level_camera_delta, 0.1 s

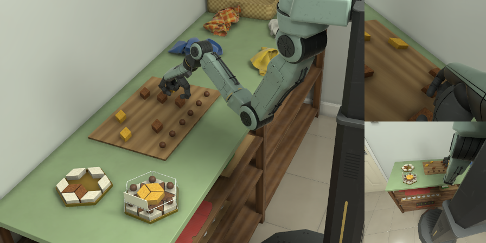R -120 1159 1795, 0 100 -1, -88 0 47, 26, tips 22 25 129, 22 87 131, 8 52 90, -13 49 79. Base. Camera 1996, -5 58 81, 100 8 0

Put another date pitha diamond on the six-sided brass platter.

R509500515501500500501t500500500i500500500m500500500r500500500 B500500500
